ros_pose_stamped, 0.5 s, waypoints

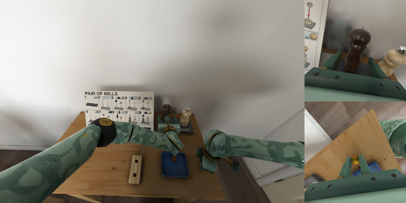R 334 -239 49, 0 -1 -100, -92 40 -1, 24. L 572 -87 114, 96 0 -28, 0 -100 0, 82. Base. Camera 152 0 601, 76 1 -65, 1 -100 0
right_pose: {position: {x: 0.3341, y: -0.2390, z: 0.0493}, orientation: {x: 0.549, y: -0.836, z: 0.005, w: 0.001}}
right_gripper: {position: 0.0235}
left_pose: {position: {x: 0.5721, y: -0.0867, z: 0.1144}, orientation: {x: 0.799, y: 0.001, z: 0.602, w: 0.001}}
left_gripper: {position: 0.0822}
base: {forward: 0.0000, left: 0.0000, turn_left: 0.000}

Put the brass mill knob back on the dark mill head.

right_pose: {position: {x: 0.4142, y: -0.2047, z: 0.1124}, orientation: {x: 0.840, y: -0.543, z: 0.001, w: 0.004}}
right_gripper: {position: 0.0004}
left_pose: {position: {x: 0.5331, y: -0.0553, z: 0.1467}, orientation: {x: 0.798, y: 0.002, z: 0.603, w: -0.001}}
